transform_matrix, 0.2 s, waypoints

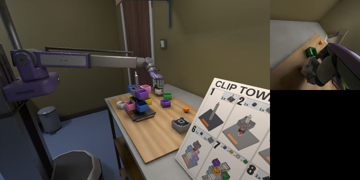R 814 -250 59, -14 -21 -97, 15 -97 19, 25, tips 15 14 122, 15 75 123, 6 33 80, -8 30 73, -16 31 63. Base. Camera 342 -1020 395, 33 88 -34, 92 -38 -10
matrix: 0.979 0.146 -0.141 0.814 0.115 -0.971 -0.209 -0.250 -0.167 0.188 -0.968 0.059; gripper: 0.025; thumb: 0.015 0.014 0.122; index: 0.015 0.075 0.123; middle: 0.006 0.033 0.080; ring: -0.008 0.030 0.073; little: -0.016 0.031 0.063
base: 0.000 0.000 0.000

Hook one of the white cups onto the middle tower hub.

matrix: 0.980 0.131 -0.149 0.778 0.097 -0.972 -0.214 -0.254 -0.173 0.195 -0.965 0.102; gripper: 0.010; thumb: 0.016 0.028 0.120; index: 0.016 0.063 0.122; middle: 0.006 0.032 0.076; ring: -0.008 0.029 0.069; little: -0.016 0.030 0.060
